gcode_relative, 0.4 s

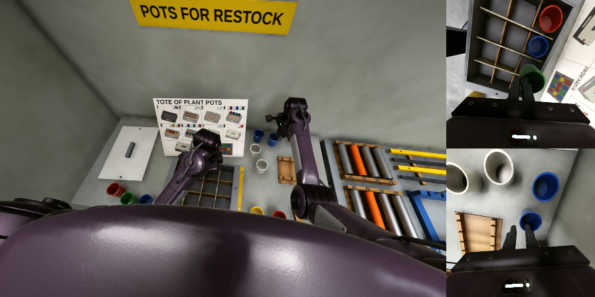R 603 -209 99, 0 0 -100, 97 26 0, 18. L 366 88 150, 0 0 -100, 96 26 0, 6. Base. Camera 122 9 753, 50 7 -86, 13 -99 0

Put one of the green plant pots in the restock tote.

T1 G91 G1 X-0.3 Y1.2 Z-23.4 A-0.2 B0.1 C0.3 S17.7
T2 G91 G1 X-1.0 Y0.6 Z-37.7 A1.1 B-1.3 C0.0 S0.2
